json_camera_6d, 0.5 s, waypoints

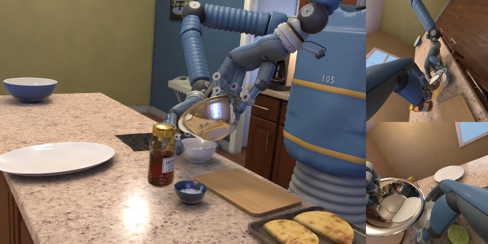R 38 73 1292, 31 75 -59, -90 4 -43, 112, tips 27 -2 199, 41 138 200, 11 134 199, -19 69 90. L 160 -52 1175, -38 92 -6, 72 25 -65, 0, tips 26 -60 197, 35 -83 200, 7 -84 199, -22 -96 193. Camera 1352, 7 -97 -24
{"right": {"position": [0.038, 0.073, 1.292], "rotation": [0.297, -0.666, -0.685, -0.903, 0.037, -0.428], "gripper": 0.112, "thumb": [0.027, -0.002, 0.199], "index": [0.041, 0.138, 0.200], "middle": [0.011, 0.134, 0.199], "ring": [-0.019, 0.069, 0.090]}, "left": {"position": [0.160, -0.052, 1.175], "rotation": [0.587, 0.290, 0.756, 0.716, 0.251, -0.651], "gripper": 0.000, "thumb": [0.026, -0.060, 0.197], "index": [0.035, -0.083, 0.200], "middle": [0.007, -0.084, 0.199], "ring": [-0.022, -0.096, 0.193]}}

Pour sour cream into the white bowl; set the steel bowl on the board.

{"right": {"position": [0.038, 0.073, 1.291], "rotation": [0.296, -0.665, -0.685, -0.903, 0.038, -0.427], "gripper": 0.097, "thumb": [0.026, 0.009, 0.200], "index": [0.041, 0.134, 0.200], "middle": [0.011, 0.128, 0.198], "ring": [-0.019, 0.069, 0.090]}, "left": {"position": [0.159, -0.053, 1.174], "rotation": [0.584, 0.291, 0.758, 0.715, 0.258, -0.650], "gripper": 0.000, "thumb": [0.025, -0.084, 0.188], "index": [0.036, -0.064, 0.192], "middle": [0.007, -0.077, 0.195], "ring": [-0.021, -0.092, 0.192]}}
